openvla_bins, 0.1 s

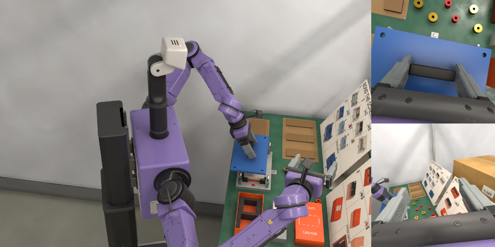R 367 114 1374, 50 -45 74, 86 17 -47, 94. L 263 98 1915, 46 76 45, -17 58 -80, 80. Base. Camera 1325, 0 -81 -59

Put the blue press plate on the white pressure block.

128 128 128 128 128 128 255 133 129 128 128 127 127 188 128 128 128
